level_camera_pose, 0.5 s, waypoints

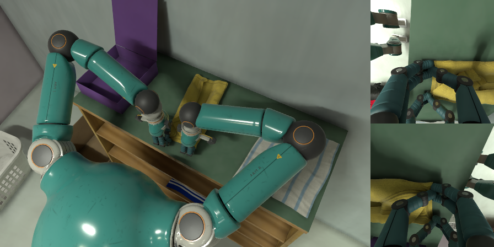R -32 893 496, -5 99 12, -37 9 -92, 0, tips 0 -1 138, 12 5 142, -12 5 141. L -117 894 532, 14 99 6, 38 -10 92, 0, tips 0 1 137, 12 -5 141, -12 -5 141. Base. Camera 1758, -5 83 55, 100 6 0
R492723374495599512463509408000t500500500i500500500m500500500 L471723383514599506538490592000t500500500i500500500m500500500 B500500500

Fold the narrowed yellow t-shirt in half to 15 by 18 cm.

R492724374496599516463513408000t500513494i500487496m500488496 L471724383515598509537486592000t500488495i500513496m500513496
